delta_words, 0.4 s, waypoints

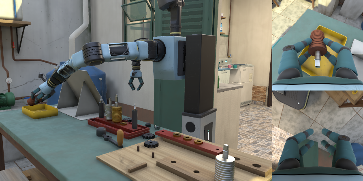R 1 260 1796, 0 100 0, -97 0 25, 20, tips 19 -18 131, 19 18 131, -19 18 131, -19 -18 131. L -562 265 1412, -70 66 26, 35 0 94, 27, tips 19 21 130, 19 -22 130, -19 -22 130, -19 22 130. Base. Camera 363, 0 15 99, 100 0 0

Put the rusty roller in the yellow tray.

R right 1 up 1 near 1 tipaway 0t500500500i500500500m500501500r500500500 L right 4 down 5 away 6 tipaway 0 close 14t498469485i503548462m503549463r503452463 B500500500
